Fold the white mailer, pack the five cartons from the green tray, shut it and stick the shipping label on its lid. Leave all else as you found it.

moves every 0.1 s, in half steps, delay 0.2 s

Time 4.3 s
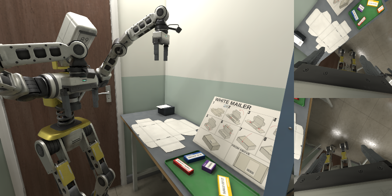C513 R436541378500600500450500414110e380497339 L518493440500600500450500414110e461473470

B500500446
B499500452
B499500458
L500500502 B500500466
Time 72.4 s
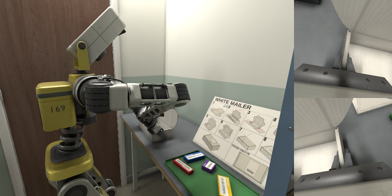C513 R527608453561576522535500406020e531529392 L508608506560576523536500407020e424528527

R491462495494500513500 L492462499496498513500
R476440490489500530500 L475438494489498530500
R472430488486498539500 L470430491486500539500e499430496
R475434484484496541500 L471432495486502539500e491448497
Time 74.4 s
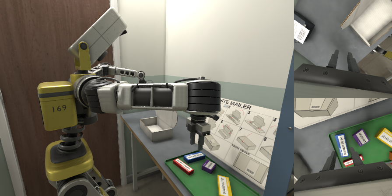C513 R556594402500600500534500406043e533519337 L498571528514599498436507423028e419506527

L510472523506550511500
L509474521506544511500
L506484513505528507500
hold
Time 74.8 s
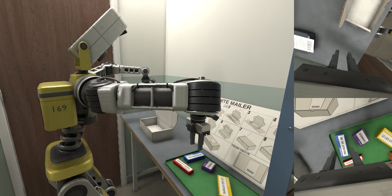C513 R556594402500600500534500406043e533519337 L500564533504600498412502453025e427505524

hold
hold
hold
hold
R499500496 L498500500
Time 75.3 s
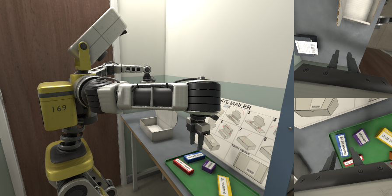C513 R556594402500600500534500406043e533519337 L501562535500600500407500464025e429505523

hold
hold
hold
R496536503500498500517 L500500500
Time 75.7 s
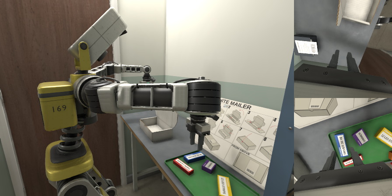C513 R556594402500600500534500406043e532519337 L500562535500600500407501464025e429505523

R494568503
R496568503
R498548502500500500500
R498526500 L500500500
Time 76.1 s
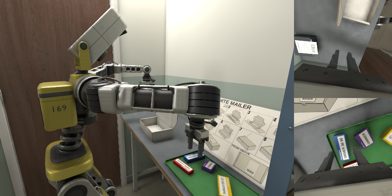C513 R555604402500600500535500406060e533522338 L500562535500600500407501464025e429505523

hold
hold
R500500500500500500467
hold
hold
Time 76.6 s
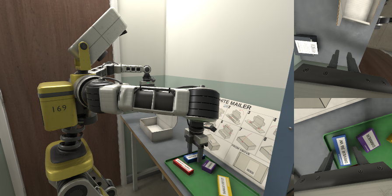C513 R555608402500600500535500406060e534524340 L500562535500600500407501464025e429505523

hold
hold
hold
R494462503
R483428511
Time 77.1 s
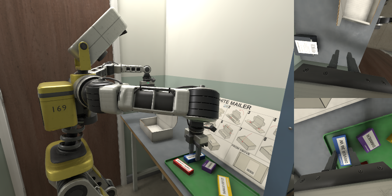C513 R555608403500600500535500406035e534524340 L500562535500600500407501464025e429505523

R455426534
R426442554
R409454565e511472545
R408466571
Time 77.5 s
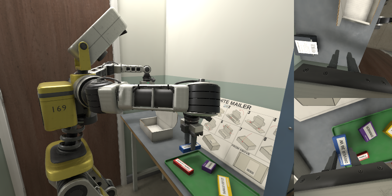C513 R548595408500600500535500406035e533520339 L500562535500600500407501464025e429505523

R427482589
R450494605
R461498614
R461498614
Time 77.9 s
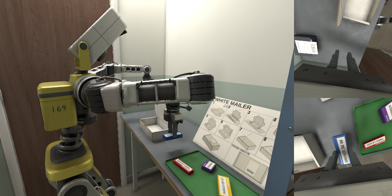C513 R531589426500600499535499406035e536516353 L500562535500600500407501464025e429505523

R459500614502498500500e484504614
R461500614e474504614
R461498614e465510609
R461498614e454510607
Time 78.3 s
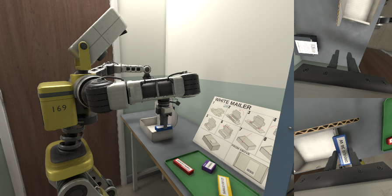C513 R522589451500600499535499406035e535517379 L501562535500600501407501464025e429504523

R463500613 Le502494498
R465504613502500500500
R466520605
R472542590
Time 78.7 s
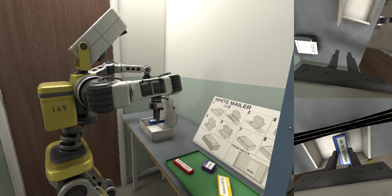C513 R513589476500600499535499406035e525519404 L500562535500600501407501464025e429504523

R484566553
R499578518
R506568501
R504548499502500500512
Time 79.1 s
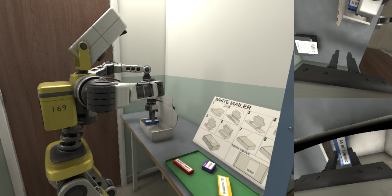C513 R508600492500600499535499406035e509528421 L500562535500600500407501464025e429504523

R502524500
hold
R502502500
hold
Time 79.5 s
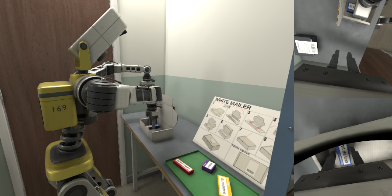C513 R508608492500600500535500406047e507535422 L500562535500600500407501464025e429504523

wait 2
R500454500
R503410493
R512406464
R523430429
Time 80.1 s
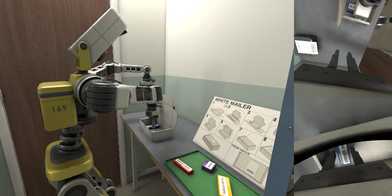C513 R508605492500600500535500406047e508532422 L501562535500600500407500464025e429504523

R533462404
R539488386498500500500
R540500380
R540502380
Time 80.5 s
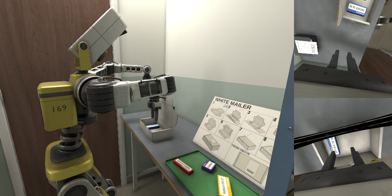C513 R513589478500600501535501406047e523521408 L501562535500600500407501464025e429504523

R540502380e541482386
R542502380
R542502380
R540504382498506500500
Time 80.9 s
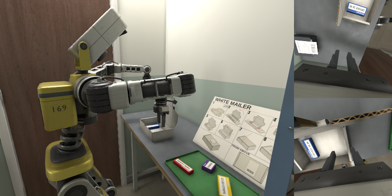C513 R522589452500600501535500406047e534517383 L501562535500600500407500464025e429504523

R530506398498530500500
R521510414498556502503
R518510420498568500500
R518510422498570500500
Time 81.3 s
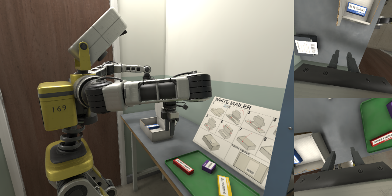C513 R529589427500600501526500403047e537516358 L501562535500600500407501464025e429504523

R518510422500570500500e480502428
R518510422500570500504
R518508424500570500500
R518510424500570500500
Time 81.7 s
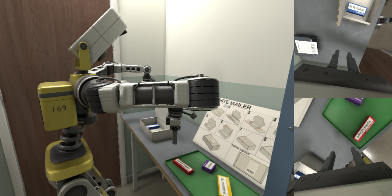C513 R533592410500600500473500404050e533517340 L501562535500600500407501464025e429504523

R516510424498570500500
R515508429498564500500
R509506456500540500500
R502502486
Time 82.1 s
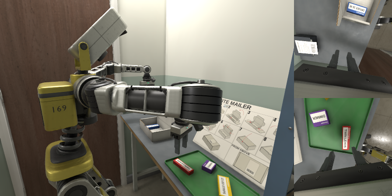C513 R537593393500600500427500432054e526520324 L501562535500600500407501464025e429504523

hold
hold
hold
hold
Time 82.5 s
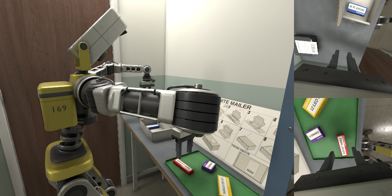C513 R538594387500600500416500446054e523521319 L500562535500600500407501464025e429504522

hold
R497500494500496500500
R473500460500476500500
R447500423500454500500
R434500407500444500500
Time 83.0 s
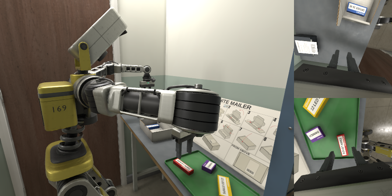C513 R538594387500600500417500444054e522521318 L501562535500600500407501464025e429504522

R434502407498442500500
R437502409498442500500
R436500407498442500500e362524435
R444500418498448502500e369522452
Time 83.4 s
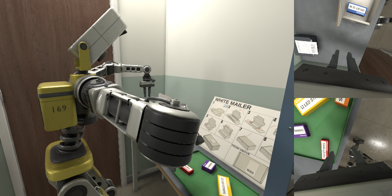C513 R525594368500600500445501417054e503525301 L501562535500600500407501464025e429504522

R470502454500470502500e426508481
hold
R502500500
hold
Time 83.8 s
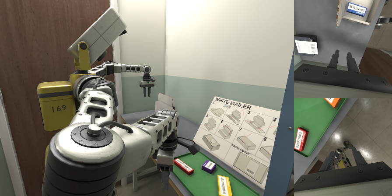C513 R514594352500600501477501403054e478529290 L500562535501600500407501464025e429504523

hold
R530500548500530500500
R562500595500558500500
R573500612500566502500
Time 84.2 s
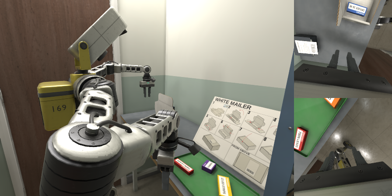C513 R514594352500600500477500403054e478528290 L500562535500600500407501464025e429504523

R570498610500568500500
R570496608500566500500
R565498601502560500500
R538500563502538500500
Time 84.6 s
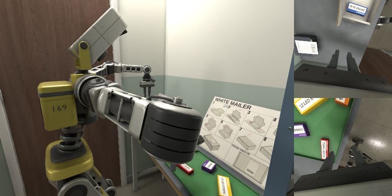C513 R528594374500600500435499424054e511523306 L501562535500600501407501464025e429503523

R511500520
hold
hold
R500540500e506502511
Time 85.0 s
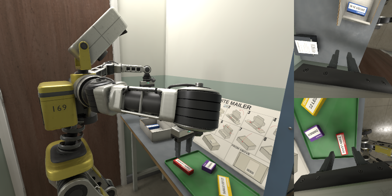C513 R537594388499600500416499446054e523521320 L501562535500600500407501464025e429504523

R500576500
R500572500
R500554498
R500528498
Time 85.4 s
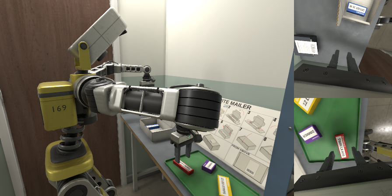C513 R537602388499600500416500445054e525522322 L500562535500600500407501464025e429504523

R500508500
hold
R500500500500500500468
hold
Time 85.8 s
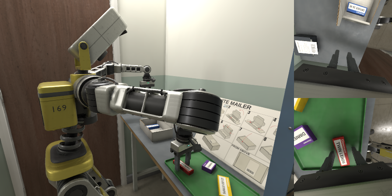C513 R537610388499600500416500446054e526524324 L501562535500600500407501464025e429504523

hold
hold
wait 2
R500472502500490500500
R499444504500476500500
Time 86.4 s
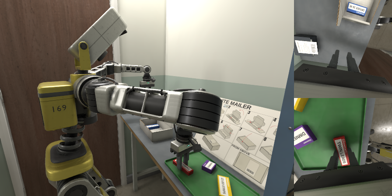C513 R537610388499600500416500446028e526524324 L501562535500600500407501464025e429504523

R498438512500458498500
R498448525500442500500
R496462539498436500500
R494472550500436500500e523482541
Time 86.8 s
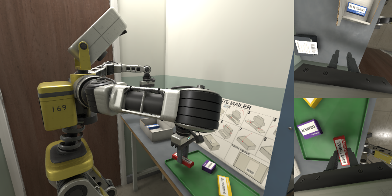C513 R537600389500600501428501431028e525521322 L500562535500600500407501464025e429504523

R494480554500436500500e524480549
R494484554500436500500
R493484556500436500500
R493484556500436500500
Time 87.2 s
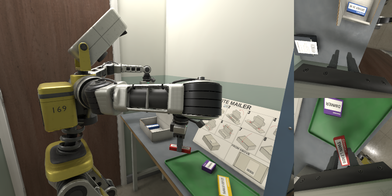C513 R536593401500600500475500403028e531517333 L500562535500600500407500464025e429505522

R493486556500434500500
R492486562500440500500
R481492582500464500500
R466496605502488500500e515490605
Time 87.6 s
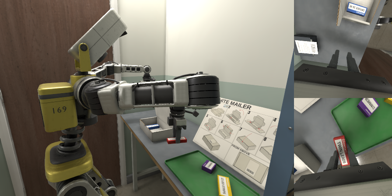C513 R534590412500600500519500402028e534516342 L501562535500600500407501464025e429504522

R462500615
R460498618
R460500616
R462498615
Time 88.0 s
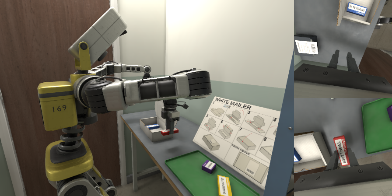C513 R528589433500600500535500406028e537514364 L501562535500600500407501464025e429504522

R462500615
R461504614
R466524605
R473548587
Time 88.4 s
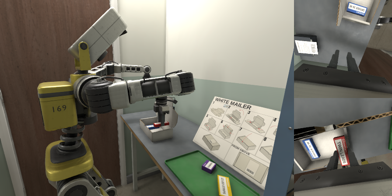C513 R520589459500600500535500406028e532517390 L501562535500600500407501464025e429504523

R486572549
R498584514
R504572499
R504550497500500500512
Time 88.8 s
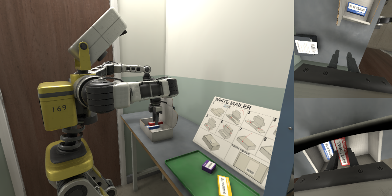C513 R513598478500600500535500406028e522525408 L500562535500600500407501464025e429504523

R502526500
hold
hold
hold
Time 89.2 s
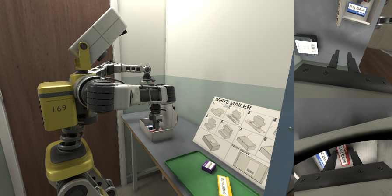C513 R514610478499600500535500406040e520532410 L500562535500600500407501464025e429504523

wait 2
R500452500e507466495
R501408496e516438485
R509402470
R518420438
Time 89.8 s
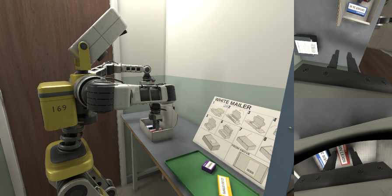C513 R514606478500600500535500406040e521529409 L501562535500600500407500464025e429504523

R530454408
R537486389498500500500
R540500380
R539502378
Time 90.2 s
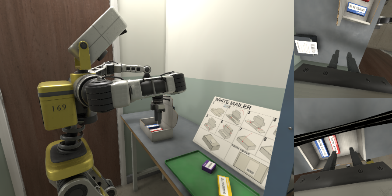C513 R518589465500600500535500406040e530517396 L500562535500600500407500464025e429503523

R539502378
R538502383498504500503e510492383
R538504399498528500500e500490399
R539506417498554500504
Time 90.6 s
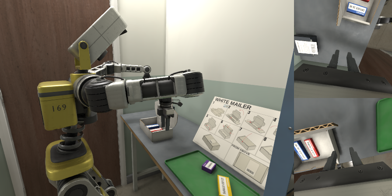C513 R526589439500600500535500406040e537515370 L501562535500600500407501464025e429503523

R541506425498566500500
R541506427498568500503
R541506427500568500500
R541506429500566500500
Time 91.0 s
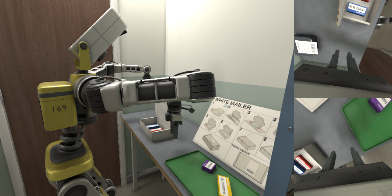C513 R535590419500600500501500400046e536515350 L500562535500600500407501464025e429504523

R541506429500566500500
R541506427498566500505
R539506427498566500500e475504447
R539504429500566500503e474500452
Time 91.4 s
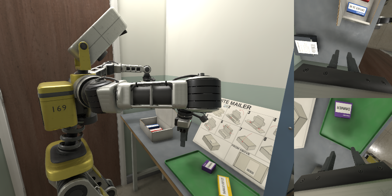C513 R544591403500600500451500413049e531517334 L501562535500600500407501464025e429504523

R539504429500566500500
R541506429500566500503
R541506429500566500500
R539504427498566500500
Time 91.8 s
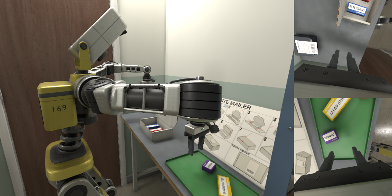C513 R552592387499600500414499448057e525518323 L500562535500600500407501464025e429504523

R539504427498566500500
R541506429500566498505
R541506429500566498500
R538504433500560500500
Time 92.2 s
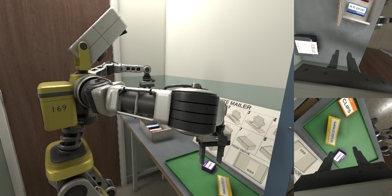C513 R561593371499600500400499497060e520520315 L500562535500600500407501464025e429504523

R522502460500536500500
R506500487500512500500
R500500500
hold
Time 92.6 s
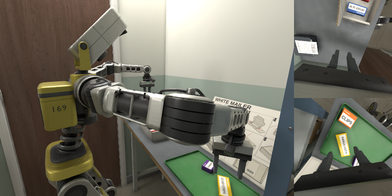C513 R569594357499600501408499538065e516522311 L501562535500600500407501464025e429504523

R500506502
R497540507
R493572509498502500500
R495572507
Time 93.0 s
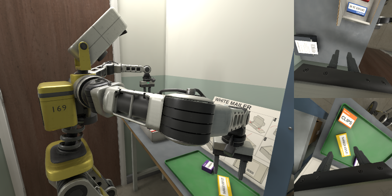C513 R569594357499600501408499539065e516522311 L500562535500600500407501464025e429504523

R496554503e514502512
R498528500
hold
hold
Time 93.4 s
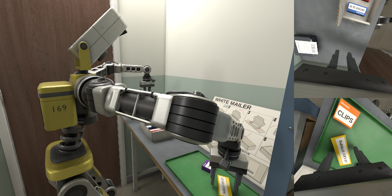C513 R567609359499600500408499540065e520523315 L501562535500600500407501464025e429504523

R500500500500500500467
hold
hold
hold
